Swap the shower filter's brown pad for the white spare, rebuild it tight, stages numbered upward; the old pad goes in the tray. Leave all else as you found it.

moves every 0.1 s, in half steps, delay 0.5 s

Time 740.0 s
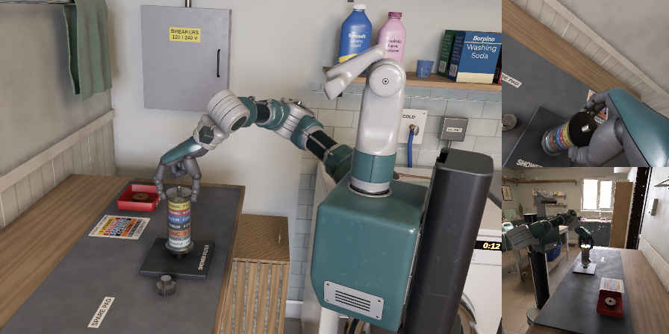C520 R467601469500600500401500517050t516511625i524576625m506576625r490543556l478541551e533571535

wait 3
Rt502527495i498486497m500487496
Rt500508499i499496499m500496499
Rt500499500i500501500m500501500
Rt500499500i500501500m500501500
Rt500499500i500502500m500502500
R503500497t500499500i500502500m500502500
Rt500496500i500507500m500506500r500499502l500499501
Rt499492500i500511500m500511500r500498504l500499503
Rt499495500l501498507
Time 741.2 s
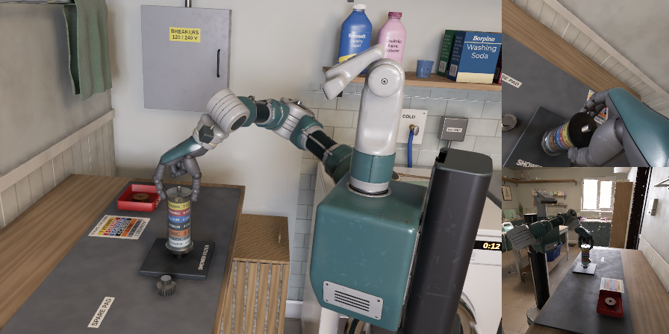C520 R467601469500600500401500516052t516510624i524577625m506577625r490543556l478541551e533571535

Rt499498500i499506500r500499506
R500498496r500499505l500500503
R500492496502500499500t500501500r500500504l500500502
R500484496r500500502l500500502
R500474489t500501500r500500502
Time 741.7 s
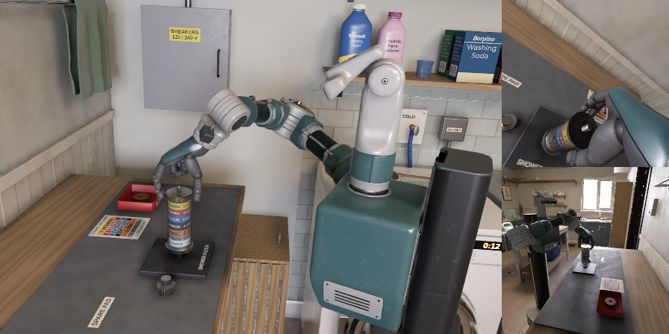C520 R468601469500600500401500517071t515502625i524588626m506588625r490541559l478540554e534571535

R499472477500498500500
R498490449500494500500
R496514424500490500500r500500501
R495540409500488500500
R495558411500486500500
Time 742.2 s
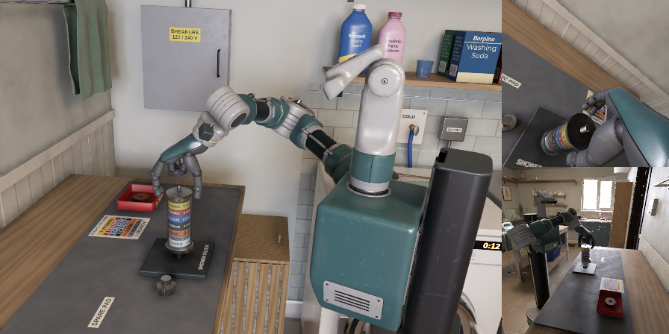C520 R467598468500600501401500517072t515503624i523590626m506590625r490541565l479539559e533569534

R497574421500486500500e453526465
R498582434498486501500e461536473
R500590448498486501500e469546483
R501586465500488500500e478544490
R501566482500492500500
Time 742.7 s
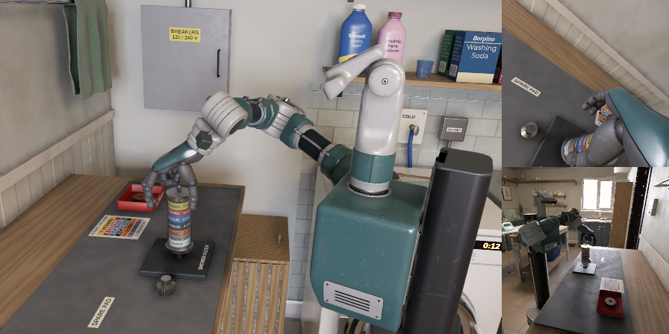C520 R466603450500600501400500508072t515503624i523590626m506590625r490540566l479539559e521569525

R501542491
hold
R501506497
R501500497
hold
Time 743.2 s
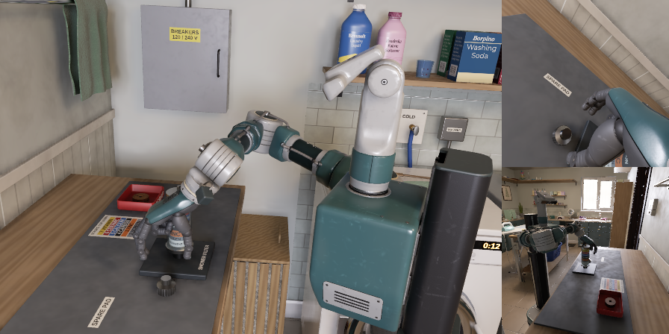C520 R466624439500600501400500497072t515503624i523590626m506590625r490540566l479539559e514579520

R501502497t500503500i500498500m501497500
R501512497t500505500i500492500m501495500
R502528499i500491500
R502546499t500504500i500496500m500495500
R501554497t500504500i500497500m500495500
R501546497t500504500
R501532497t500504500i500497500
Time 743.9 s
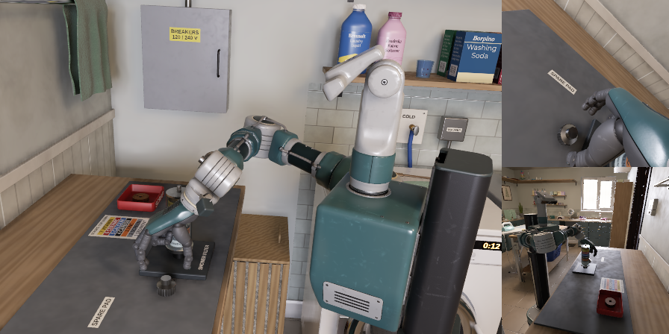C520 R466627439500600500400500497071t515504624i523590626m506589625r490540566l479539559e514580520

R501516497500500500500t500515499i500492499m499493499r500500498l500500498
Rt500504500i500498500m500498500r499500500l501500500
Rt500498500i500502500m500501500l500500501
Rr500500501
hold
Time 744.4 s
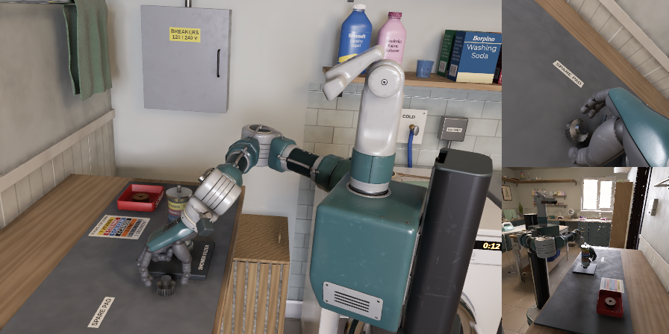C520 R466637439500600500400500497056t515511624i523581626m507581625r490540566l479539559e513587521

Rt500504500i500496500m500496500
Rt500506500
Ri500495500m500495500
Rt500505500i500495500m500495500
Rt500504500i500495500m500496500
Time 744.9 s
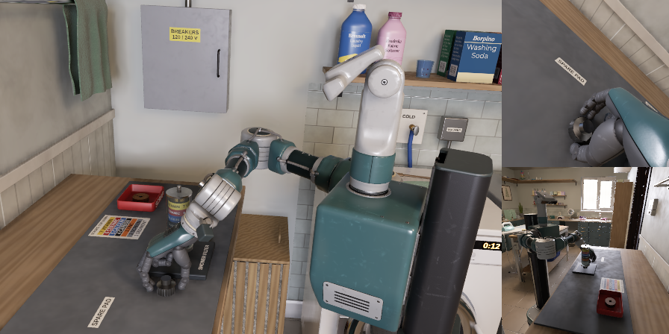C520 R466639439500600500400500497051t515514624i523580626m506580625r490540566l478539560e513588521

Rt500504500i500495500m500495500
Rt500504500i500494500m500496500
Rt500501500i500494500m500496500
Rt500503499i500498499m500499499
Rt500511498i500496499m500497499r500500498l501500498
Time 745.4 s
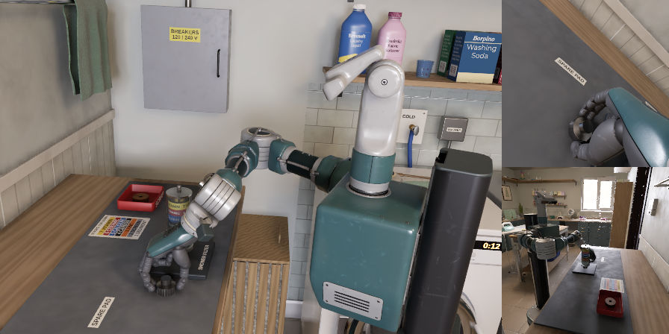C520 R466639439500600500400500497041t515519624i523575626m506575625r490540566l478539560e513588521

Rt501518496i499494498m500495498r500500497
Rt501518496i499492498m500493498l501500497
R501496497t502518496i499490498m500492498r500500497l501500497
R501482497r500500497
R500460500r500500497l501500498e505472502
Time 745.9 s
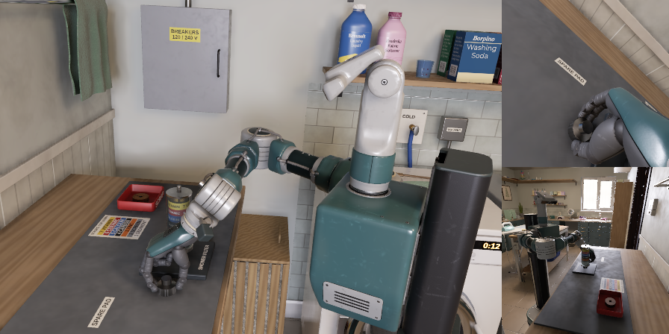C520 R466639439500600500400500497034t515521625i524569626m506570625r490540566l478539560e513588521

R501430502r500500497l500500498e509458505
R500404506e514448507
R502392514r500501497l500500498e522442510
R502390525e528446516
R504390535l500501498e534452520
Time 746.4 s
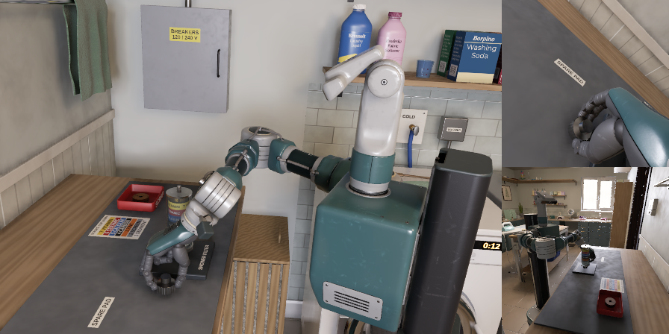C520 R466637439500600500400500497031t515524624i524570626m507569625r490540561l479539556e513588521

R505392543e540456524
R504398552t502517496r499501499e544462527
R506406560e547470530
R507418573l500501499
R508436577r500501499
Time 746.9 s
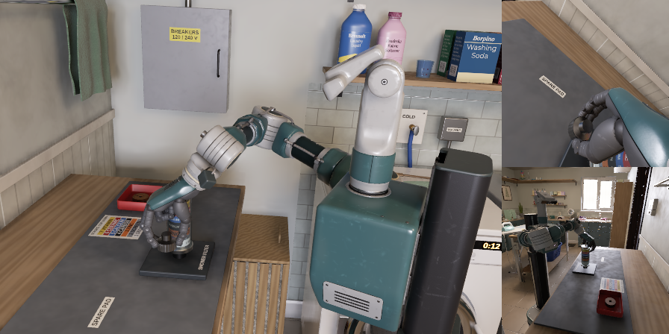C520 R466612443500600500400500497031t515523624i524570626m507569625r490541558l479539553e517575523

R505468565
R503500544
R502520521
R502524506
R501516497
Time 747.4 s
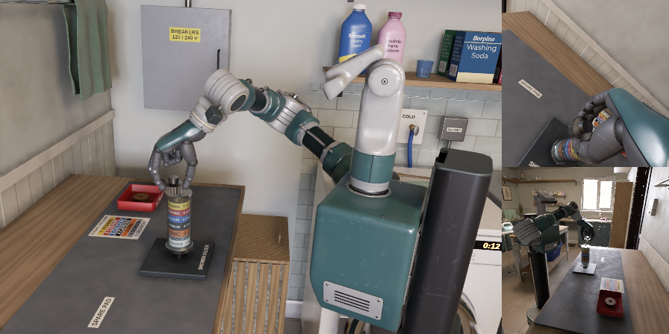C520 R468588460500600500400500497031t515523624i524570626m507569625r490542557l478541551e529565530

hold
hold
hold
R503500497
R503502497
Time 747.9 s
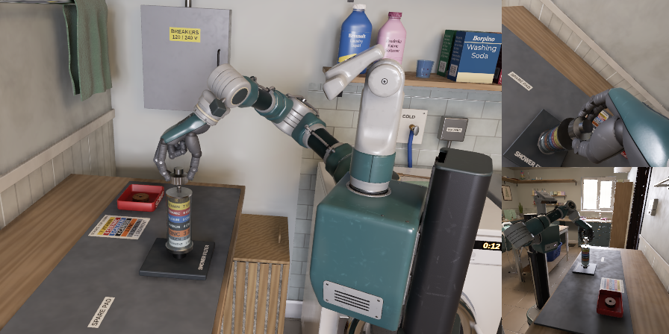C520 R468589469500600500400500497031t515523624i524570626m507569625r490542556l478541551e535569536

R502504499t503517496
R501506497
R501508497
R500508496
R501508497
R501508497
R501508497
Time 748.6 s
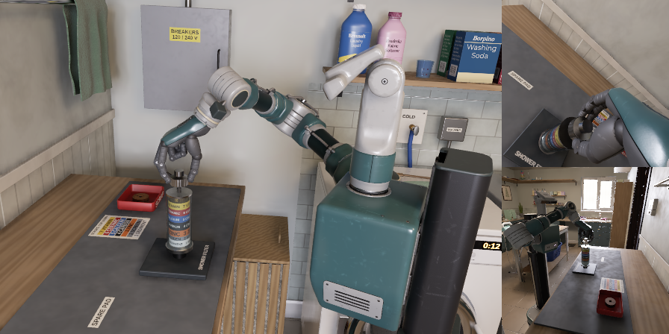C520 R468590469500600500400500497031t516523624i524570626m507569625r490542556l478541551e535569536

R501508497
R500508496
R502508495
R503508497
R501498497
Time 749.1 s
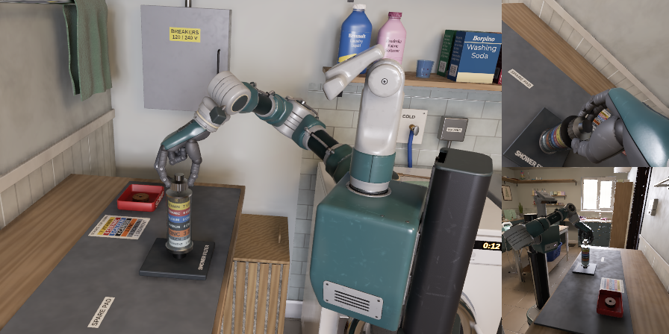C520 R468593469500600500400500497031t517523624i524570626m507569625r490542556l478541551e536571537

hold
hold
hold
Rt500517496i498490497
hold
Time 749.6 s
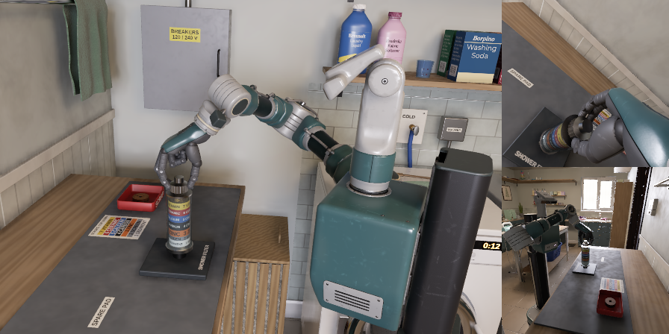C520 R468594469500600500400500497031t517523624i524570626m507569625r490542556l478541551e536572537

R502500495500504500500
R503498497501510502500
R501498497501518502500
R501500497500526500500
R501500497500530500500
R501500497502530499500
R501500497502528499500
R501500497500524500500
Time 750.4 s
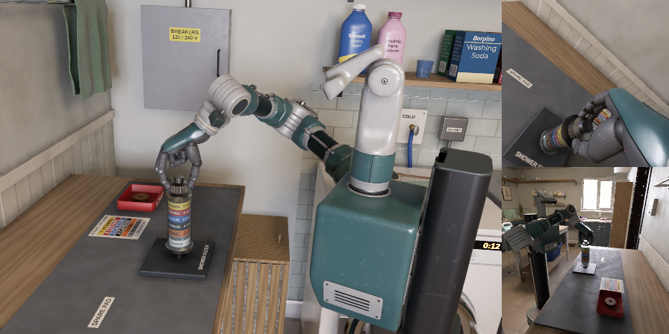C520 R468594469500600500400500500031t515524624i524570625m507569625r490542556l478541551e535571536

R501500497500516500500
hold
hold
Rt502513497i499492498m500494498
Rt501504499i500497499m500498499
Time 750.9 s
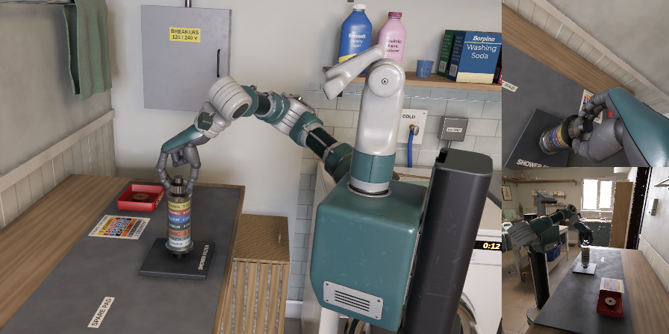C520 R468594469500600500404500526031t515523624i524570625m507569625r490542556l478541551e532567533

Rt500499500i500501500m500501500
Rt500499500
Rt500499500i500502500m500502500
R501500497t500498500i500502500m500503500
Rt500495500i500506500m500506500r500499501l500499501
Rt500490500i500511500m500511500r500497503l501498503
Rt500486500i499514500m500514500r500498506l501498505
hold
Rt500494500r500500503
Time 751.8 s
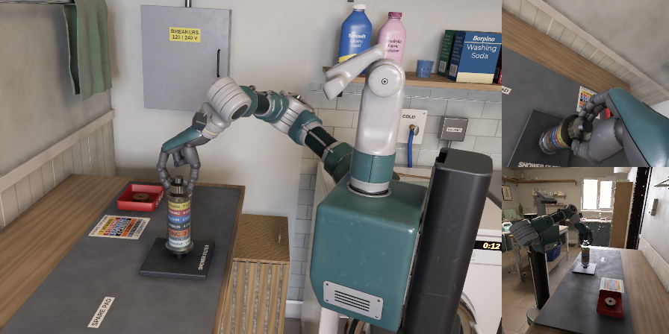C520 R468594469500600500405500531036t515521624i524572625m507571625r490542556l478541551e532566532

Rr500500502l500500502
R499500498r500500502
R488500503r500500502l500500502
R476500506r500500502
R473502507r500500502l500500502
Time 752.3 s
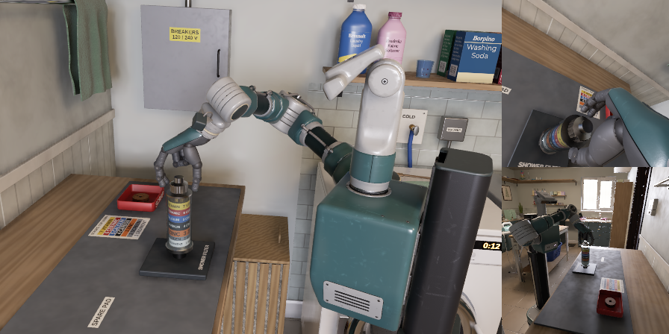C520 R468594469500600500405500531063t515508625i524586625m507585625r490540561l479539555e532566532

R476502504r500500502
R479500491
R477500481t500505500
R472500479t502508500
R464500487t502511501
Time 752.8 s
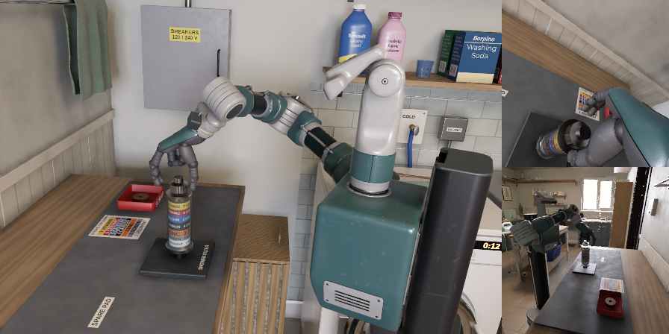C520 R464594470500600500405500531067t515505624i523587625m507587625r490540565l478539558e530567532

R464500502t500513500e492496490
R468500516t497514500
R478498526t495512500
R489498531t493507500
R502498530t492502500
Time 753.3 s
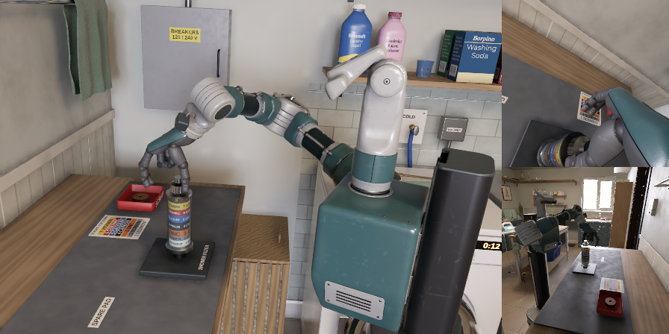C520 R458594467500600500405500531073t519499624i523587625m507587625r490540566l478539559e526567528

R509498527t496497500
R517498521t500493500
R526500515t502493500
R531500507
R533500495t502496500
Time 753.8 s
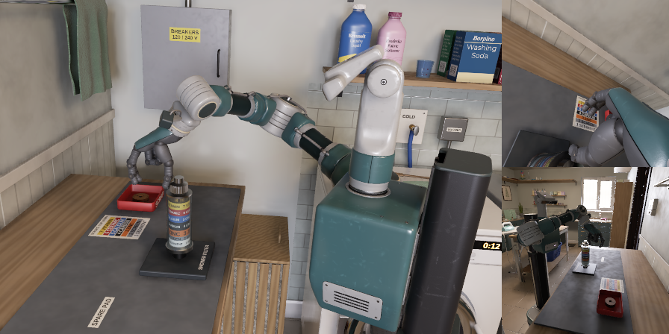C520 R453594473500600500405500531059t515514624i523587625m507587625r490540566l478539559e526567528

R532500482t502496500
R526500474
R514500466
R504498462t505497500
R493498462t507499501
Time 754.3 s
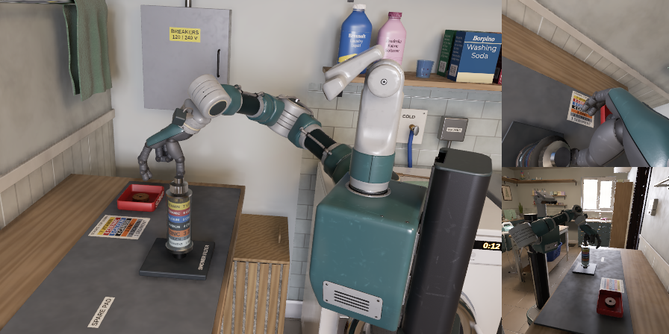C520 R458594478500600500405500531064t514508624i523587625m507587625r490540566l478539559e532569533

R482498466t508502501
R470498476t509505501
R464498487t506509501e483494485
R466500501t502511501
R469500513t498512501
